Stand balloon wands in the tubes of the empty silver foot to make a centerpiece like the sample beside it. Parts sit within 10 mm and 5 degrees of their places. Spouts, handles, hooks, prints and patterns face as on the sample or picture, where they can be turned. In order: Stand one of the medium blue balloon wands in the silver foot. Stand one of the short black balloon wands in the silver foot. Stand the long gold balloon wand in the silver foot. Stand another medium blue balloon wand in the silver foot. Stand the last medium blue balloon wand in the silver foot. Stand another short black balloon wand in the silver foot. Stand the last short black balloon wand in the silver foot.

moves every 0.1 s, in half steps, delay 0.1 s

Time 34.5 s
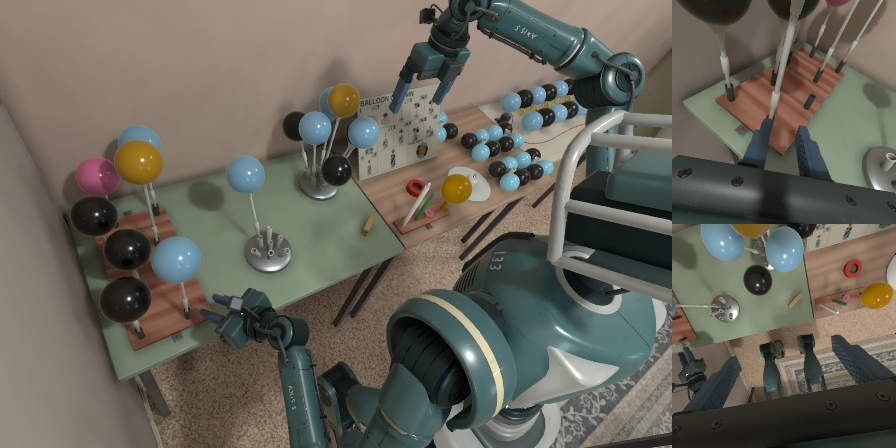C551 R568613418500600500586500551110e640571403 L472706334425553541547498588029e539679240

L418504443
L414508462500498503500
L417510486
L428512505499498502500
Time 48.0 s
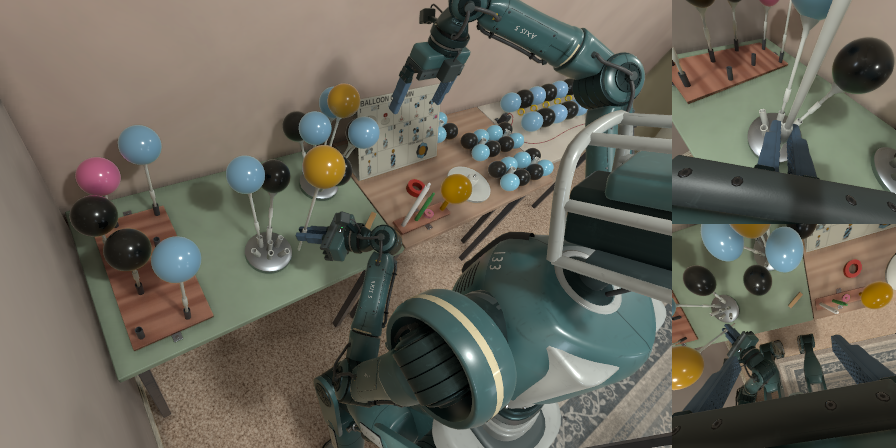C551 R568613419500600500586500551110e640571403 L522694386418550530534499594009e557700302

hold
L480502508
L457502516
L445502520
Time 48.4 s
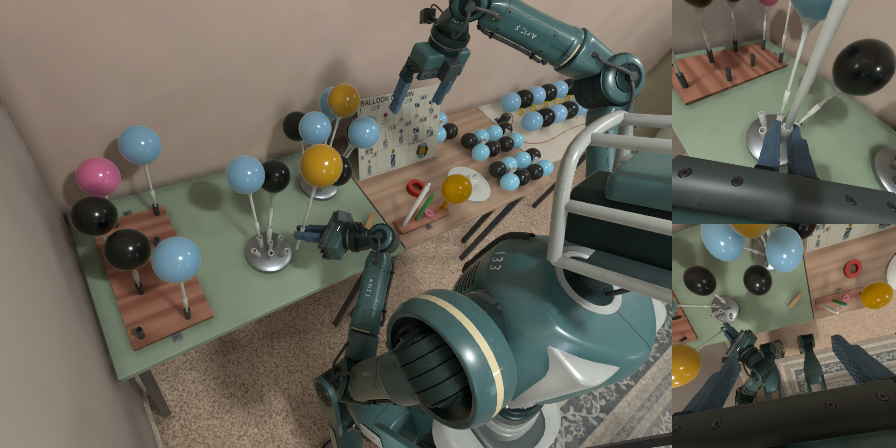C551 R568613418500600500586500551110e640571403 L519694388419550530534499594009e556700303

L441500522
L447502519
L458504515
L471510509
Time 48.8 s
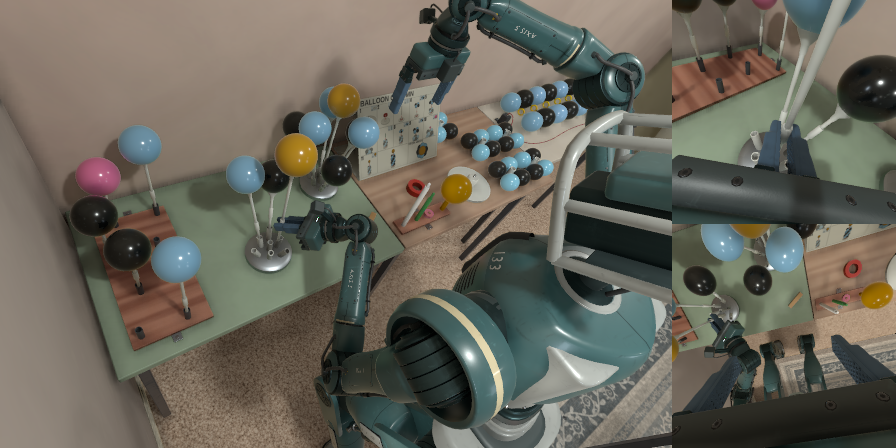C551 R568613419500600500586500551110e640571403 L506695392419550530534499594009e550698307

L483518507
L493522503
L498522499
L500522500
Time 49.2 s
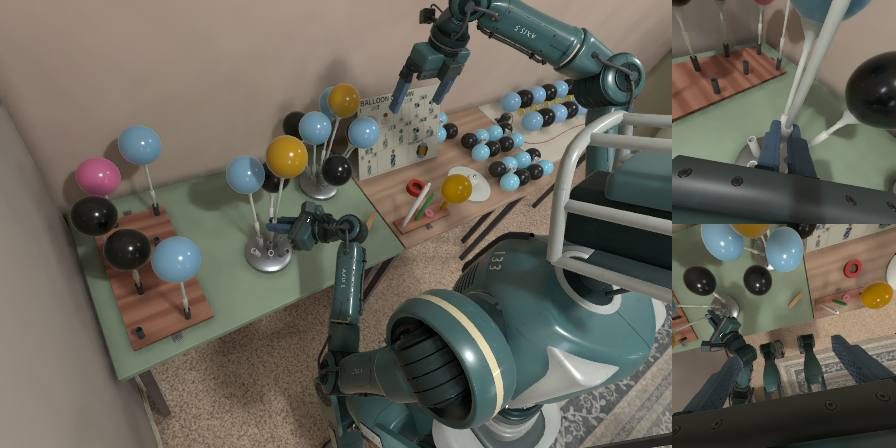C551 R568613419500600500586500551110e640571403 L503699393419550530534499594009e549698306

L500524500
L501530498e495500489
L500532500
L500528500
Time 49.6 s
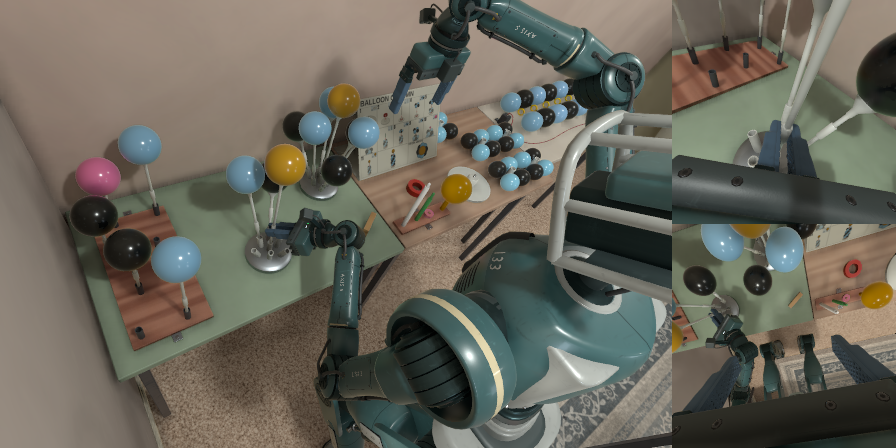C551 R568613418500600500586500551110e640571403 L503705393419550530534499594009e549699304

L502520501
L502510501
hold
hold
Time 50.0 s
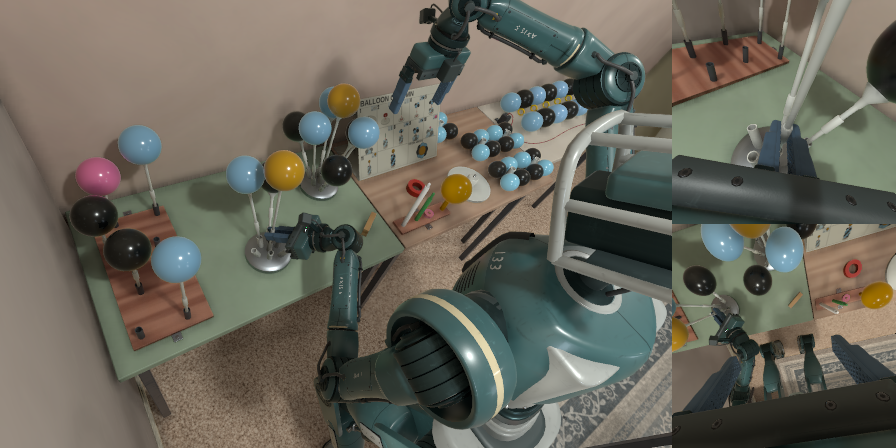C551 R568613418500600500586500551110e640571403 L503708393418550530534499594009e549699303

L500502500498500499520
hold
hold
hold
hold
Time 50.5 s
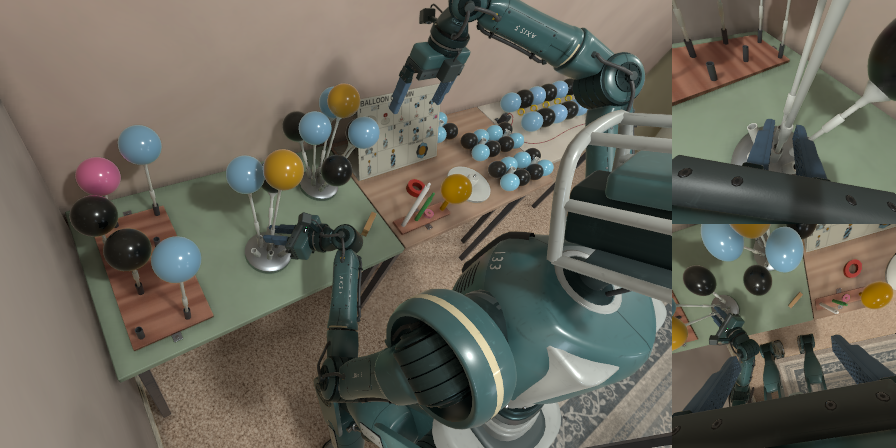C551 R568613419500600500586500551110e640571403 L503708393419550529534500594028e549699303

hold
L508498496
L523494492
L538492485
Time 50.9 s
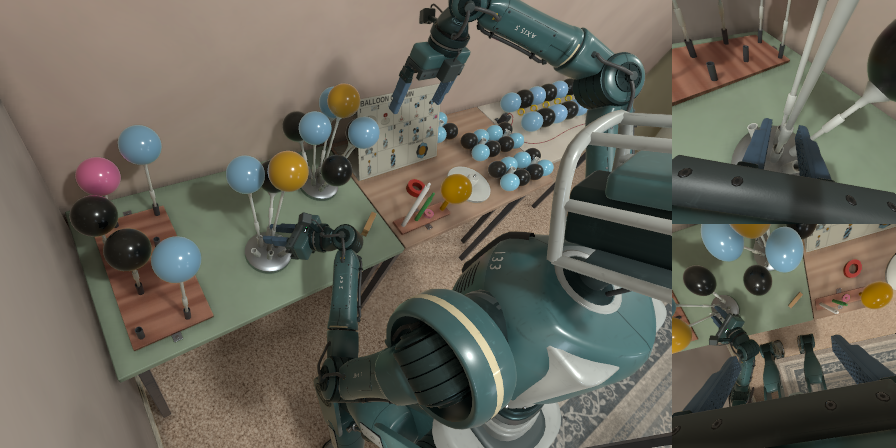C551 R568613419500600500586500551110e640571403 L504708393419550529534500594029e549699303

L550490474
L544488465
L525492454499498502500
L499496443499496502500
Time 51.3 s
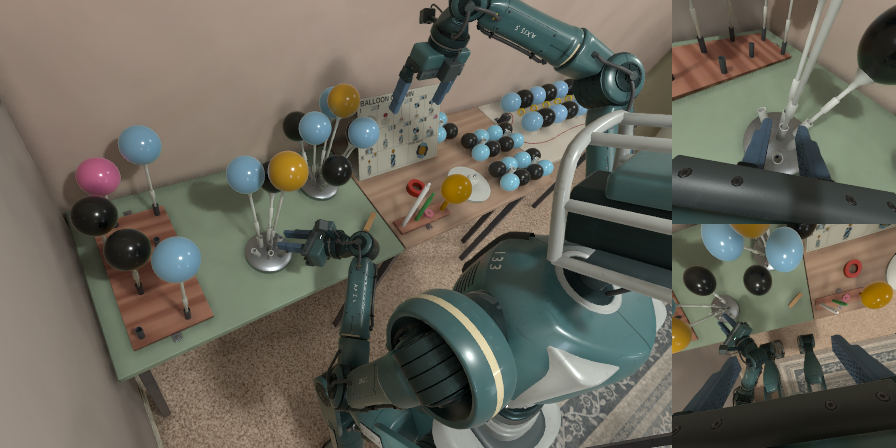C551 R568613419500600500586500551110e640571403 L513706387419550530534499594029e554700298

L469498432498494499500e483500444
L450500426498492499500e472496436
L440502421500492500500e469492432
L438502422500494500500
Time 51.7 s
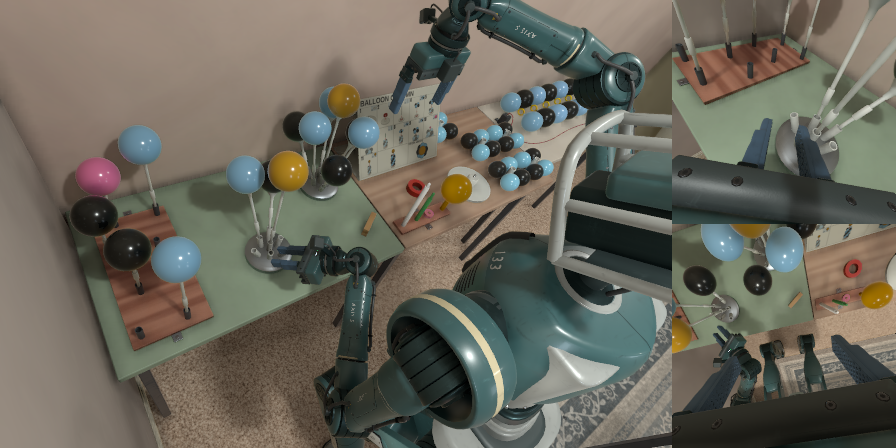C551 R568613418500600500586500551110e640571403 L508705373418551526530500595029e552700286

L436502424497494500500
L436502424497494500500
L435502422500494500500e472474429
L433504428500494500500e470470435
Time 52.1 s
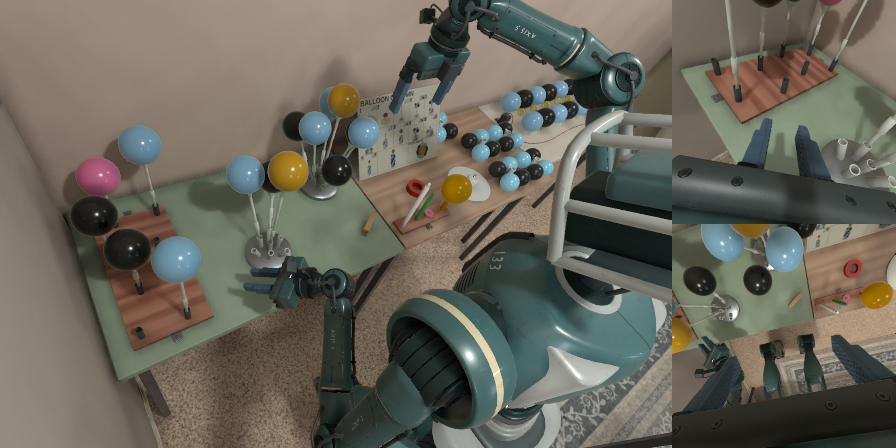C551 R568613419500600500586500551110e640571403 L494706355417551521525501597029e546697270

L427506434497494500500e470470445
L424508452e470474462
L425510474500498500500e470482484
L433512492e470490501
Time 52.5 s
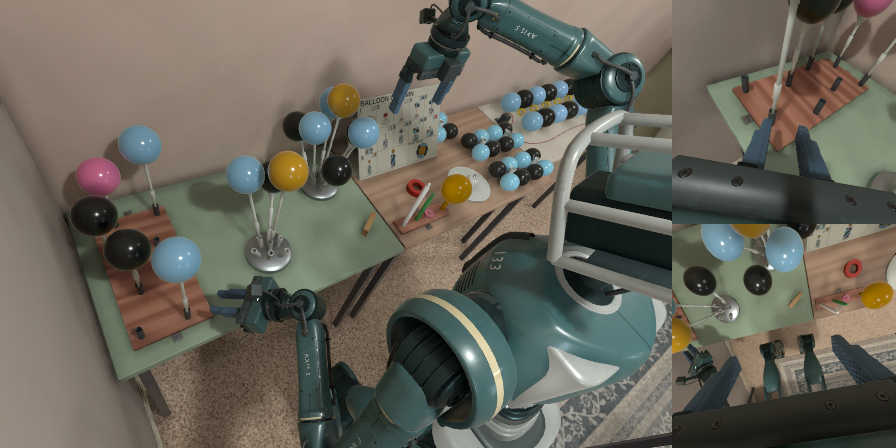C551 R568613418500600500586500551110e640571403 L477707341416551518522502598029e539690258

L444510503500498500500e475494512
L455508508e480496515
L465508507e484498513
L477504506
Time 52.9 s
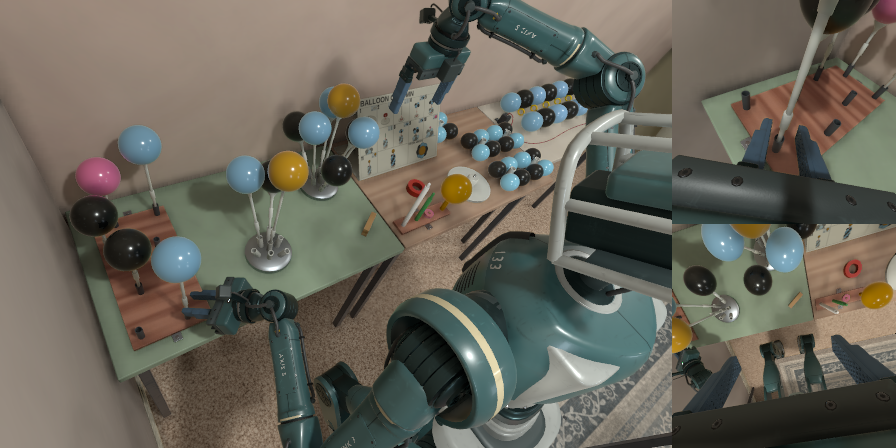C551 R568613418500600500586500551110e640571403 L464710341416551517520501598029e533689259

L489502502
hold
hold
L502500501500500500477
